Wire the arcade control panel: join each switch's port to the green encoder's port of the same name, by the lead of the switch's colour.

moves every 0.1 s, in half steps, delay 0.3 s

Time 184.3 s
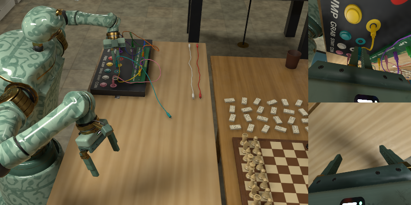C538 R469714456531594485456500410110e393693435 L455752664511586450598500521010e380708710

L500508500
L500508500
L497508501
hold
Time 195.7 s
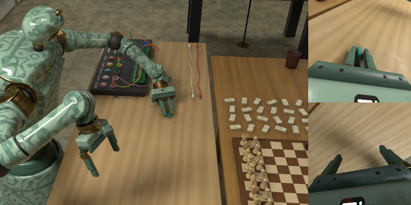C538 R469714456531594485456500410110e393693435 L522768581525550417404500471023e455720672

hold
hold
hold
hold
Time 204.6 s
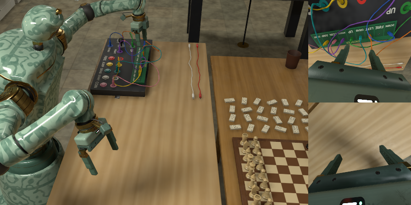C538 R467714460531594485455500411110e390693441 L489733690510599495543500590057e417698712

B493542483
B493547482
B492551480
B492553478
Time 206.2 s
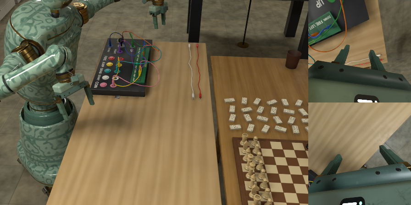C538 R436714524526594477434500425110e356693526 L514733742508599493564500577057e450698782

B494533487
B496527489
B497522491
B497516493
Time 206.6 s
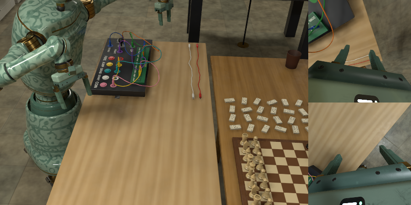C538 R432714537525594476431500428110e353693540 L520733751508599492568500574057e457698792

B498509496
hold
hold
hold
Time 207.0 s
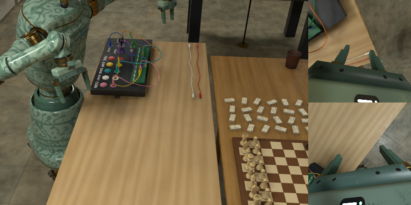C538 R430714545524594475429500430110e351693550 L524733756508599492570500572057e462698799

hold
hold
hold
L501498498502502501500
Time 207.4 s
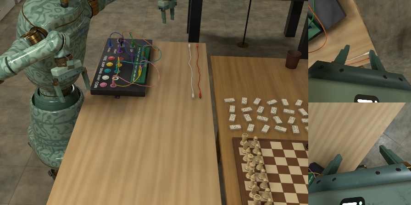C538 R430714545524594475429500430110e351693551 L524733756508599492570500571057e462698799

L511500495507508507500
L521500490515518513500
L535500485524526519500
L544500482530532523500
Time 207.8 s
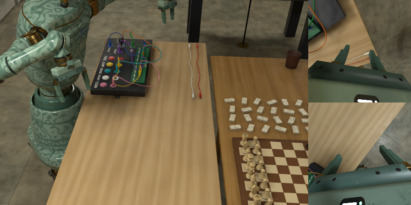C538 R430714545524594475429500430110e351693551 L524732756508599493570500571057e462698799

L550500481533536523500e572468402
L552500480537536520500e559460395
L551502482539536517500e550464391
L553506483540538513500e544478390
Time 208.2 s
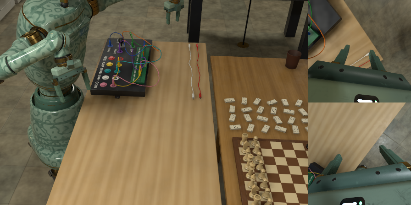C538 R430714545524594475429500430110e351693551 L531733753493599509582500557057e475696786

L552516484541538511500e533498394
L548526487543536508500e523520407
L540538491543536505500
L532546495542538502500
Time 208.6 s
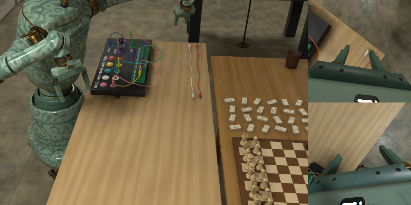C538 R430714545524594475429500430110e351693551 L544734748486589543596501529057e489689756

L526552501543538500500
L521556502543538498500
L514562500537532496500
L509566501528526495500
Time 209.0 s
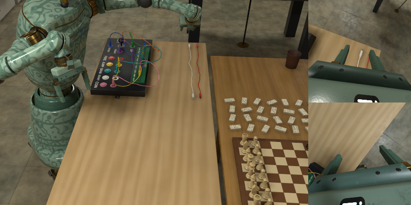C538 R430714545524594475429500430110e351693551 L552742747496573568600500505057e491696745

L506560502515516496500
L503546499
L500524500
L500506500500500500500
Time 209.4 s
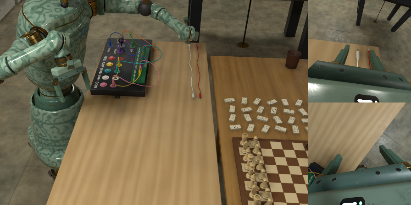C538 R430714545524594475429500430110e351693551 L556755747516552584598500481057e491707743

hold
hold
L499498502500500500468
L498502503
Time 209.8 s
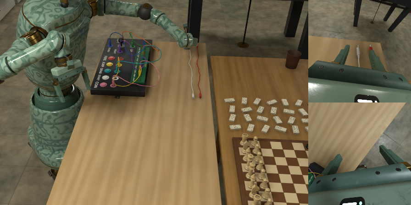C538 R430714545524594475429500430110e351693551 L556762747518550585598500479057e491711742

L498506506
L499506509
L500506510
L499506509
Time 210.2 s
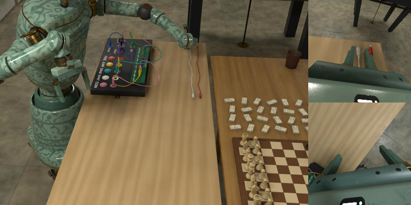C538 R430714545524594475429500430110e351693551 L556762747518550585598500479025e491711742

L500508507
L501508506
L501508506
L501508506
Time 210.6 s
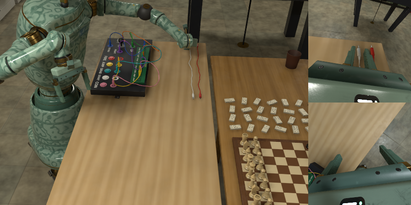C538 R430714545524594475429500430110e351693551 L556764749518550585598500479025e491712743

L501508506
L502508504
L502508504
L499506504
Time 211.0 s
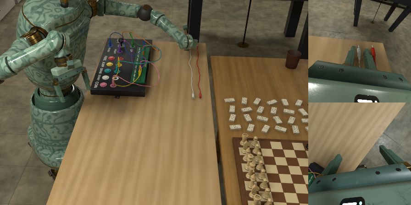C538 R430714545524594475429500430110e351693551 L556766750518550585598500479025e491713743

L499506504
L501506506
L500498500
hold
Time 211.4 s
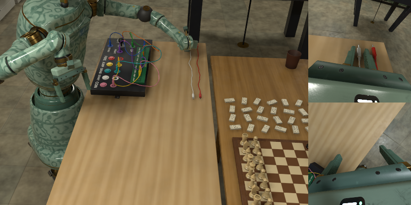C538 R430714545524594475429500430110e351693551 L557767751518550585598500479025e491714742

hold
hold
hold
hold
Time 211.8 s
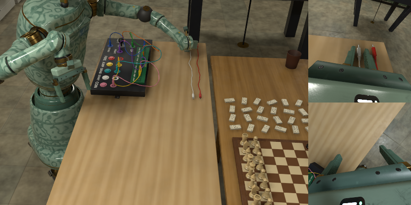C538 R430714545524594475429500430110e351693551 L557768751518550585598500479025e491714742

L499500502500500500475
hold
hold
hold
hold
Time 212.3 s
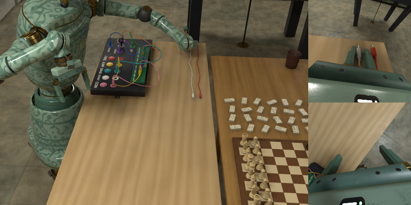C538 R430714545524594475429500430110e351693551 L557768751518550585598500479010e491714742

hold
L498472499
L497442498497500501500
L493414495487496501500
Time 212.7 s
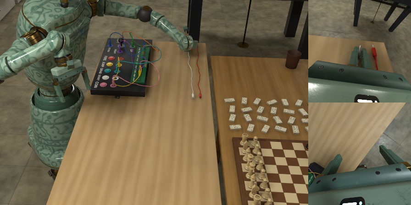C538 R430714545524594475429500430110e351693551 L557768751518550585598500479010e491714742

L487400491478494504500
L483392486472492505500
L477390480471490507500
L463398465469490506500e489414517
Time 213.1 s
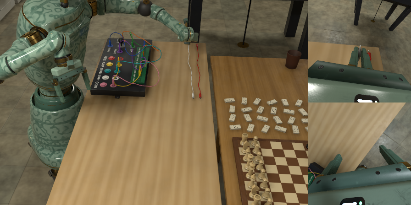C538 R430714545524594475429500430110e351693551 L556754750517555581598499480010e491708747

L446414448468492505500e484402513
L427446433468490505500
L414474420467490506500
L409494414467490506500
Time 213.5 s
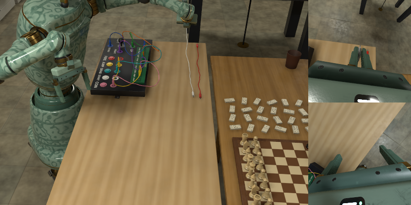C538 R430714545524594475429500430110e351693551 L550732744510573568599499486010e490691753

L408500411465490505500
L408502411466490503500
L408502411466490503500
L408502411466490503500
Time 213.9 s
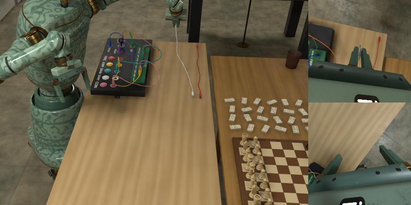C538 R430714545524594475429500430110e351693551 L531727726505587549600499492010e485677757

L408502408464490502500
L408502408466490501500
L409502409466492501500e507514497
L409500409466492501500e511522495
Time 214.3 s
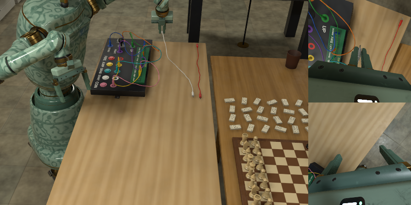C538 R430714545524594475429500430110e351693551 L512727707501597526600499499010e483673759

L411500410466490501500
L411500410466490501500
L411498407465492498500
L411498407465492498500
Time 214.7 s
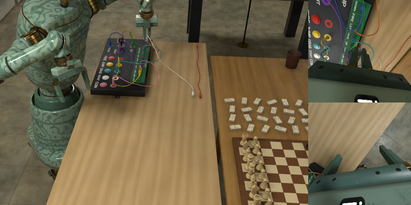C538 R430714545524594475429500430110e351693551 L492727687501600502600499506010e484675759

L409500409465492498500
L411510410465492498500
L418524415466492496500
L435552429467492495500
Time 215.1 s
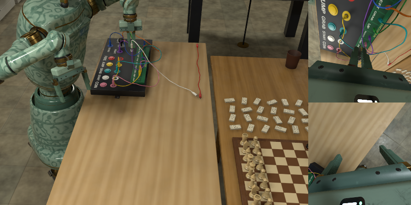C538 R430714545524594475429500430110e351693551 L473727668504597477599499513010e486675752

L453576448469494496500
L470576470478496500500
L485566487490498500500
L492556494
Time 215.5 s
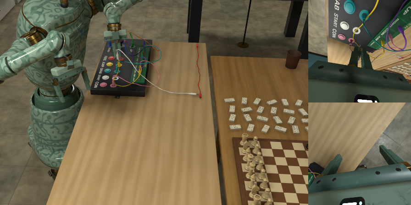C538 R430714545524594475429500430110e351693551 L458736651510589456598499519010e488678739

L495544497
L498524499
L499508502
hold
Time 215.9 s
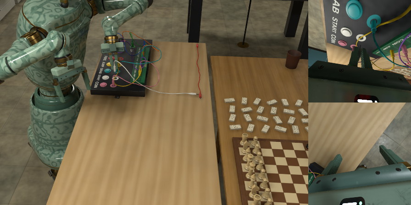C538 R430714545524594475429500430110e351693551 L455750648511586450598500521010e491689734

hold
L503506499
L507514500
L506514499
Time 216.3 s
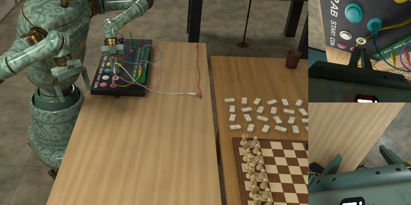C538 R430714545524594475429500430110e351693551 L455752648511586450598500521010e491692733

L500512500
L500508500
L499506502
L491502503
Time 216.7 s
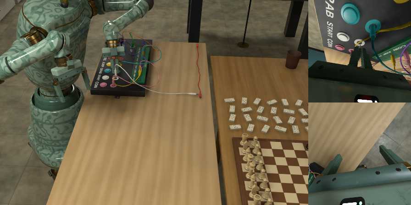C538 R430714545524594475429500430110e351693551 L456754648511586450598500521010e491694733

L483500503
L481498504
L481500504
L481500504
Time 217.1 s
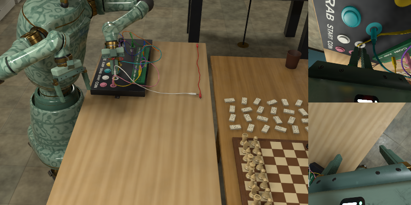C538 R430714545524594475429500430110e351693551 L455756648511586450598500521010e491695733

L481498504
hold
hold
L507498500
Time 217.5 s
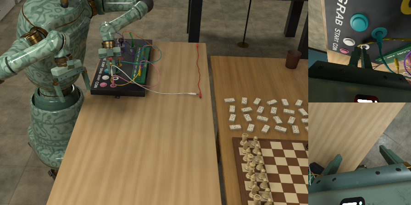C538 R430714545524594475429500430110e351693551 L450756649511586450598500521010e491695730

L516498499
L517498497
L517496497
L514490497
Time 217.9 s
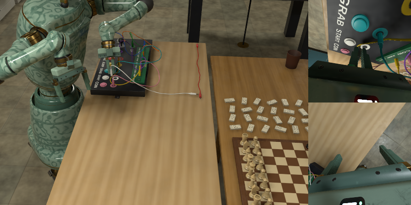C538 R430714545524594475429500430110e351693551 L451756649511586450598500521010e491695730

L510488500
L504492501
hold
L500498500
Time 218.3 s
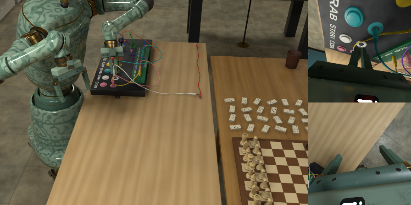C538 R430714545524594475429500430110e351693551 L454754648511586450598500521010e491694732

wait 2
L500502500
L500506500
L500506500
L500506500
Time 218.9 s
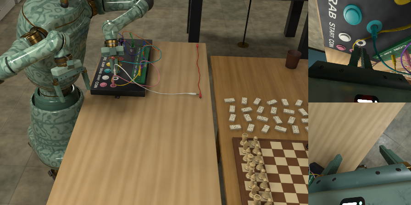C538 R430714545524594475429500430110e351693551 L455754648511586450598500521010e491694733

L500506500
L499508502
L499508502
L499508502
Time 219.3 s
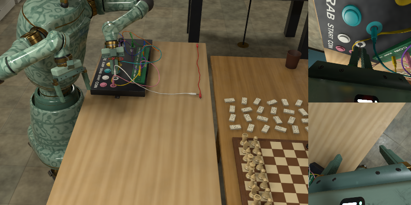C538 R430714545524594475429500430110e351693551 L455755648511586450598500521010e491695733

hold
hold
hold
L500512500
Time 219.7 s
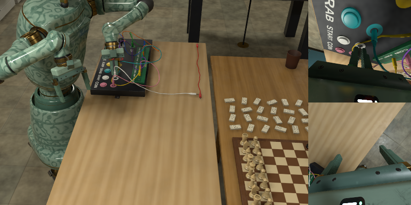C538 R430714545524594475429500430110e351693551 L455757648511586449598500521010e491696733

L500520500
L500524500
L500526500
L500526500
hold
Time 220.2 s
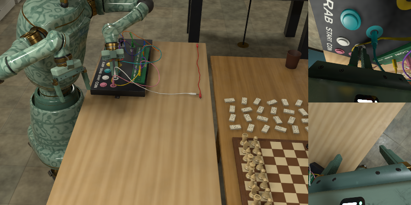C538 R430714545524594475429500430110e351693551 L455758648511585449598500521010e492698733

hold
L500508500
L500498500
L500494500
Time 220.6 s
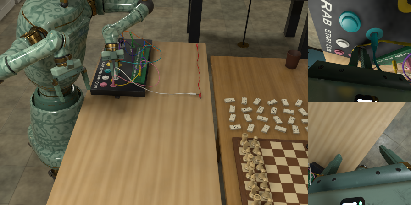C538 R430714545524594475429500430110e351693551 L455759648511585448598500521010e492699733

hold
hold
hold
hold
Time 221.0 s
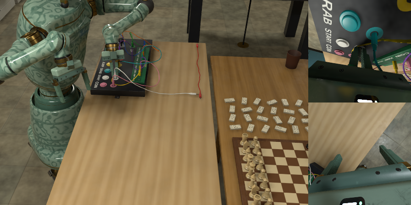C538 R430714545524594475429500430110e351693550 L455759648510586450598500521010e492698733

L499498502500500500500
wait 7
L499498502500500500510
hold
hold
hold
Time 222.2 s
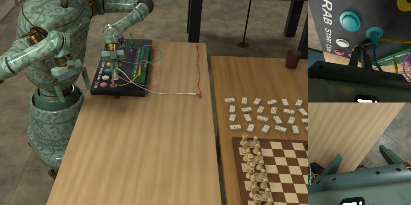C538 R430714545524594475429500430110e351693551 L455759648510586450598500521010e492698733

L499496502
L497478512498500499500
L497458522499502497500
L499442523507510500500
L502434518516520501537
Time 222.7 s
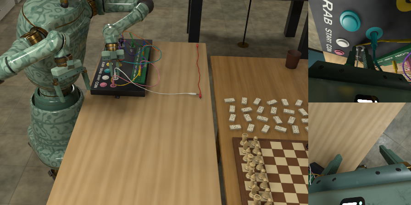C538 R430714545524594475429500430110e351693551 L455758648510586450598500521020e492697734

L513424509526532501500
L524422500532540500500
L544434492534544499500
L564454488536546498500
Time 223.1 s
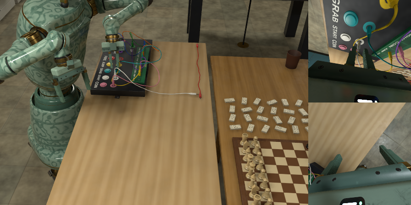C538 R430714545524594475429500430110e351693551 L455747653507589454599499513028e490687738

L576474484533546494500
L583492482533544491500
L588500480532544485500
L591500480531544483500
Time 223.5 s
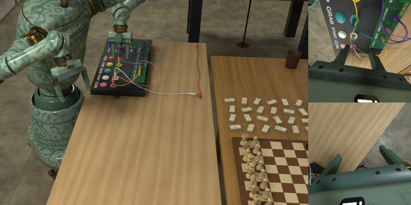C538 R430714545524594475429500430110e351693551 L465733651496597478598499480057e488677733

L593500481529544479500
L594500479527544475500
L597498479525544474500
L598498477525544471500
